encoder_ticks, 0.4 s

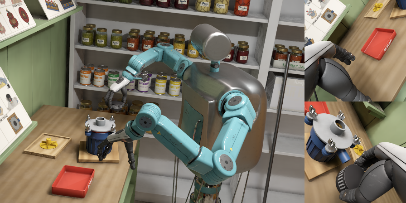R joints 32 94 -26 140 69 -59 42, 382 -319 1049, 0 -1 -100, 97 23 -1, 47, tips 15 15 124, 21 77 125, 4 77 125. L joints 60 48 -26 95 77 -90 -15, 528 291 1090, 0 0 -100, -71 71 0, 96, tips 15 12 123, 21 -106 124, 4 -106 125. Torso joints 336. Base. Camera 861 1459 1760, -33 -88 -35, -94 31 9
2413,3118,1756,3637,2833,1381,2524,47,15,15,124,21,77,125,4,77,125,2734,2593,1755,3134,2924,1027,1875,96,15,12,123,21,-106,124,4,-106,125,336,0,0,2048

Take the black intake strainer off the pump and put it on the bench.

2418,3329,1461,3610,2806,1759,2403,32,18,52,114,20,53,119,4,63,122,2736,2593,1754,3134,2923,1025,1876,96,15,12,123,21,-106,124,4,-106,125,336,0,0,2048
